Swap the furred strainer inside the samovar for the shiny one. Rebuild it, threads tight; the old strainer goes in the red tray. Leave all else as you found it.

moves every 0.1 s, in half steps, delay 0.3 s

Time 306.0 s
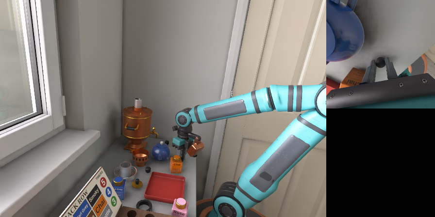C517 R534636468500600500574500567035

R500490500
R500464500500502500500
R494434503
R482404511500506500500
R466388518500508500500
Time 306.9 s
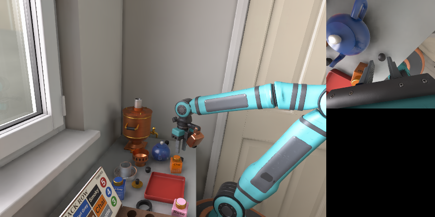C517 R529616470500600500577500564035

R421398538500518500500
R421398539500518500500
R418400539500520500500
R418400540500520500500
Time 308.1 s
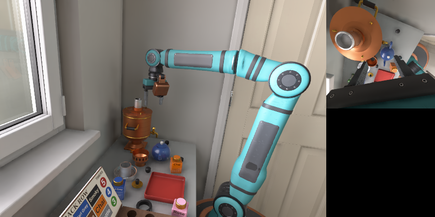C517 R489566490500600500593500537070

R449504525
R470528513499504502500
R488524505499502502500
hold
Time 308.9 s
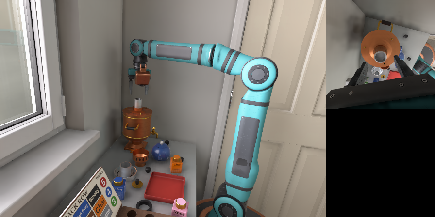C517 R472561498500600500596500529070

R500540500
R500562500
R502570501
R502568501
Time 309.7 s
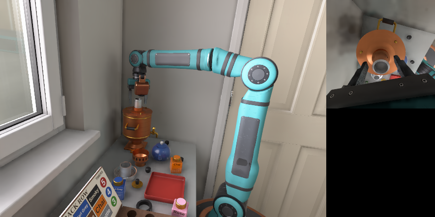C517 R472576498500600500596500529070

hold
hold
R502498499500500500460
R502500499500500500460
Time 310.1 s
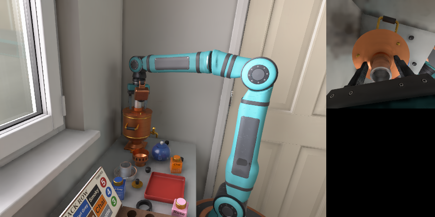C517 R472581498500600500596500529070

R502500499500500500460
R500500500500500500490
R500500500500500500490
R500500500500500500490
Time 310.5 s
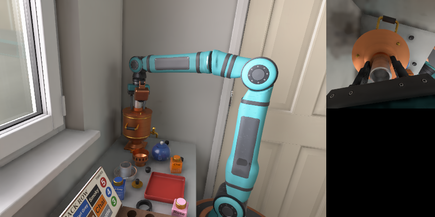C517 R472581498500600500596500529054

hold
hold
R502500499
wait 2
R502478499
R502456499
R502430499
R502418499
R502412499
R502412499
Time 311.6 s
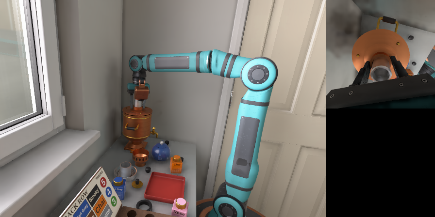C517 R472577498500600500596500529054

R515416498500502500500
R532424499500504500500
R564448496500506500500
R591476496500508500500
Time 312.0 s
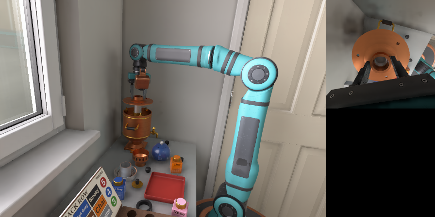C517 R472562498500600500596500529054

R614506493502510501500
R624526493502512501500
R626542493500514500500
R623554492500516500500
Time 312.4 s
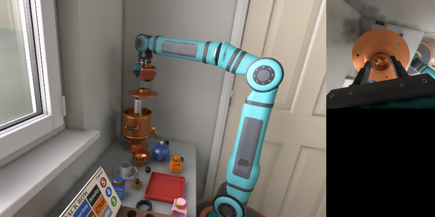C517 R486555498500600500597500525054

R616564492500518498500
R611572493500518498500
R604582494500518498500
R596590494500518500500
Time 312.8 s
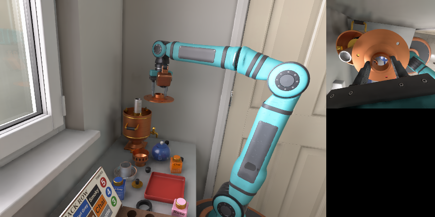C517 R505563497499600500598501517054

R585600495500518500500
R575606494500518500500
R564614495500516500500
R554618495500516500500
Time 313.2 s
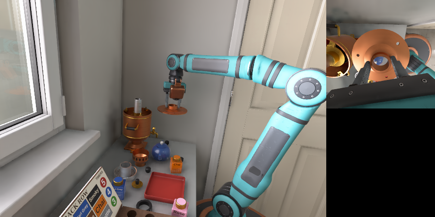C517 R522578496500600500600500506054

R544624496500516500500
R534626497500514498500
R526628499500514498500
R518624499500512500500
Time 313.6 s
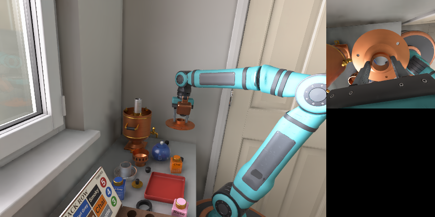C517 R533599495499600500600501496054

R512610497
R506592497500504500500
R504566498
R502544498
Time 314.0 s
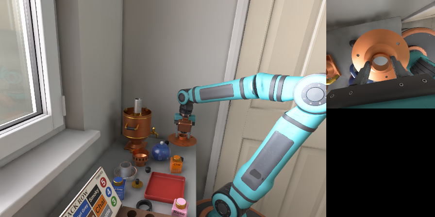C517 R537622495500600500599500488054

R502520500
hold
R502500500
hold
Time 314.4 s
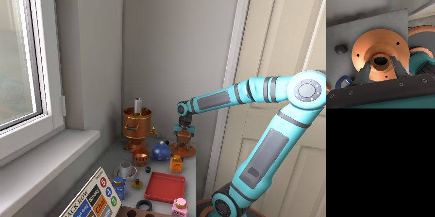C517 R538634495500600500599500487054

hold
R502496500
hold
hold
hold
R500498498500500500516
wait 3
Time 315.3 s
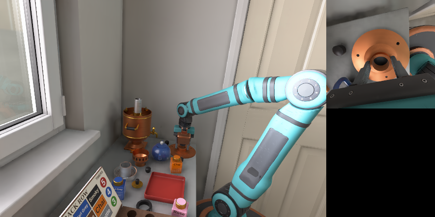C517 R538634495500600500599500487056

R502488500
R502464500
R500432498
R496402499500498500500
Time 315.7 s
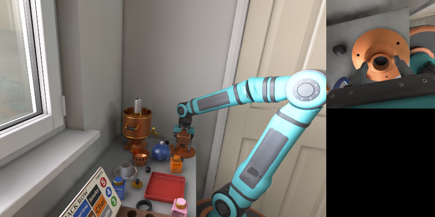C517 R537634495500600500599500487070

R488382500
R476372501500496500500
R466372500500494500500
R454376502500492500500
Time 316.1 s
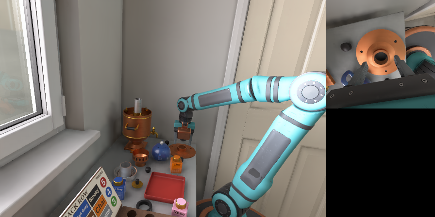C517 R537622495500600500599500487070

R444382502500492500494
R432388503500492500500
R422392503500494500500
R414400502500494500500
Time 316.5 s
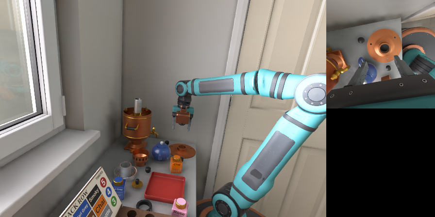C517 R531601495500600500600500491070

R406406502500492502500
R400414504500492502500
R396418505500492500500
R392422505500492500500
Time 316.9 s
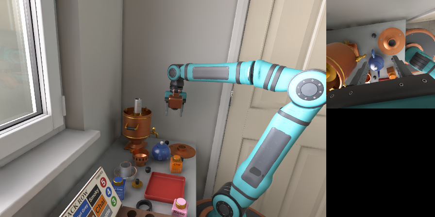C517 R517582496501600500600500495064

R388428505500492500500
R386432503500494502500
R386440504500494502500
R390450503
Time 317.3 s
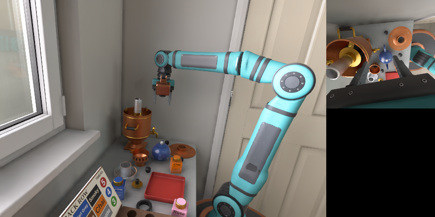C517 R499568497500600500600500500064

R402472504500496500500
R428502502
R458522501
R484520499500498502500
